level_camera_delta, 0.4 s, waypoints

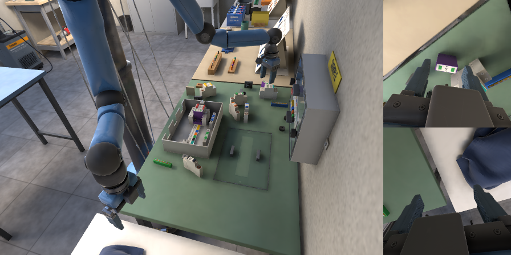R -230 606 339, 0 100 0, -45 0 -89, 94. L 348 665 1092, 0 100 0, 44 0 -90, 60. Base. Camera 738, -6 67 74, 100 8 0

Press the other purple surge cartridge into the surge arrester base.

R500500500 L500526499500501500472 B500500500
